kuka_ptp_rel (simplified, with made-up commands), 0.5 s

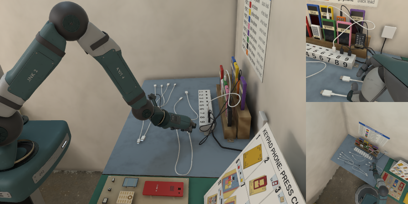R joints -32 40 118 -27 48, 530 339 38, 4 55 -83, 100 -7 0, 10, tips 18 29 106, 18 65 108, 7 44 75. Torso joints 624. Base. Camera 601 -485 606, -19 87 -46, 98 16 -11

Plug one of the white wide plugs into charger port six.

PTP_REL {A1 -0.62, A2 2.42, A3 -2.97, A4 0.30, A5 0.72}
GRIP(14.3)
SET_thumb({thumb_x -0.1, thumb_y -3.0, thumb_z 0.2})
SET_index({index_x 0.0, index_y 3.3, index_z 0.1})
